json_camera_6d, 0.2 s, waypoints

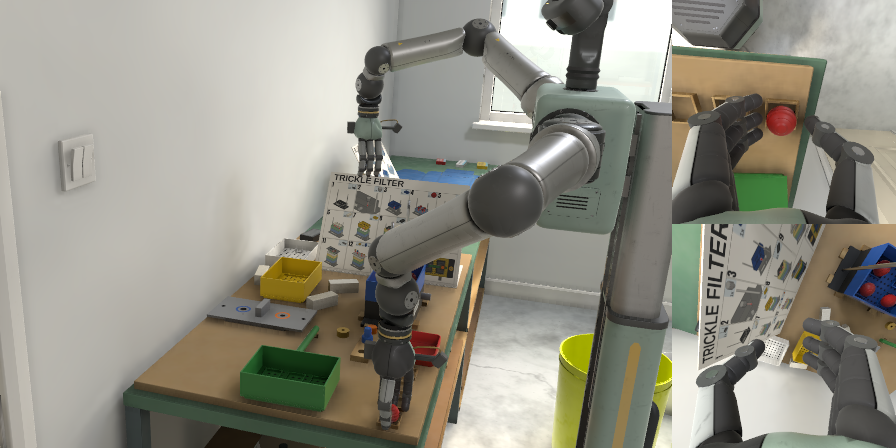R 85 -157 1926, -3 95 30, 18 30 -94, 44, tips 0 -32 145, 23 30 147, 0 30 147, -23 30 147. L 100 345 1262, -3 96 28, -28 26 -92, 49, tips 0 34 145, 23 -33 147, 0 -33 146, -23 -33 146. Base. Camera 739, 4 -96 -29
{"right": {"position": [0.085, -0.157, 1.926], "rotation": [0.983, -0.027, 0.184, 0.183, 0.297, -0.937], "gripper": 0.044, "thumb": [0.000, -0.032, 0.145], "index": [0.023, 0.030, 0.147], "middle": [0.000, 0.030, 0.147], "ring": [-0.023, 0.030, 0.147]}, "left": {"position": [0.100, 0.345, 1.262], "rotation": [0.961, 0.108, -0.256, -0.276, 0.264, -0.924], "gripper": 0.049, "thumb": [0.000, 0.034, 0.145], "index": [0.023, -0.033, 0.147], "middle": [0.000, -0.033, 0.146], "ring": [-0.023, -0.033, 0.146]}, "base": [0.000, 0.000, 0.000]}

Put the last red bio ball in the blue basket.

{"right": {"position": [0.085, -0.157, 1.926], "rotation": [0.983, -0.027, 0.184, 0.183, 0.296, -0.937], "gripper": 0.044, "thumb": [0.000, -0.031, 0.145], "index": [0.023, 0.030, 0.147], "middle": [0.000, 0.030, 0.147], "ring": [-0.023, 0.030, 0.147]}, "left": {"position": [0.100, 0.345, 1.262], "rotation": [0.960, 0.110, -0.256, -0.276, 0.264, -0.924], "gripper": 0.045, "thumb": [0.000, 0.030, 0.145], "index": [0.023, -0.029, 0.147], "middle": [0.000, -0.030, 0.146], "ring": [-0.023, -0.030, 0.146]}, "base": [0.000, 0.000, 0.000]}
